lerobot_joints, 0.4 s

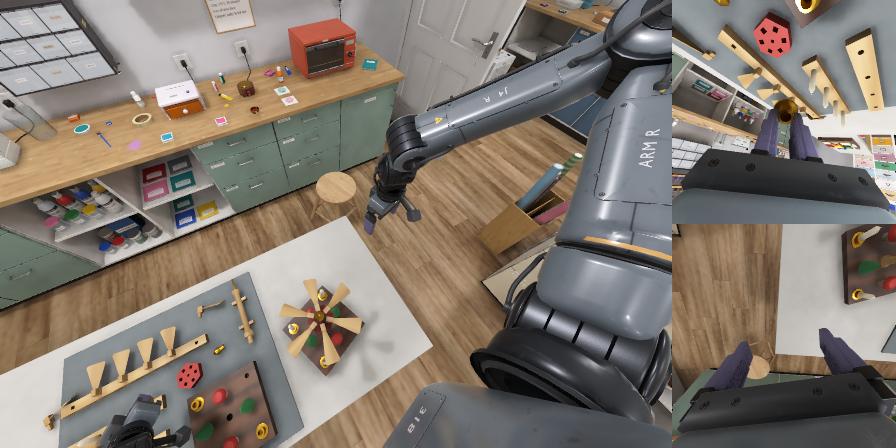R joints -31 128 9 126 -50 11 143, 371 -384 297, 0 0 -100, 0 100 0, 94. L joints -16 28 1 123 -14 -69 58, 459 363 184, 61 22 -76, -43 90 -8, 20. Torso joints 585. Base. Camera 209 -46 862, 37 -35 -86, -69 -72 0
{"right_j1.pos": -30.6, "right_j2.pos": 127.9, "right_j3.pos": 9.2, "right_j4.pos": 125.7, "right_j5.pos": -50.0, "right_j6.pos": 11.5, "right_j7.pos": 143.4, "right_grip.pos": 100, "left_j1.pos": -16.5, "left_j2.pos": 28.5, "left_j3.pos": 1.1, "left_j4.pos": 123.2, "left_j5.pos": -13.8, "left_j6.pos": -69.0, "left_j7.pos": 57.9, "left_grip.pos": 21, "t1.pos": 585.2, "forward.pos": 0.0, "left.pos": 0.0, "turn_left.pos": 0.0}

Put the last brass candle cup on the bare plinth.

{"right_j1.pos": -30.6, "right_j2.pos": 127.8, "right_j3.pos": 9.2, "right_j4.pos": 125.7, "right_j5.pos": -50.0, "right_j6.pos": 11.5, "right_j7.pos": 143.4, "right_grip.pos": 100, "left_j1.pos": -11.2, "left_j2.pos": 9.0, "left_j3.pos": 3.2, "left_j4.pos": 124.8, "left_j5.pos": -22.4, "left_j6.pos": -91.4, "left_j7.pos": 57.2, "left_grip.pos": 0, "t1.pos": 585.2, "forward.pos": -0.1, "left.pos": 0.0, "turn_left.pos": 0.0}
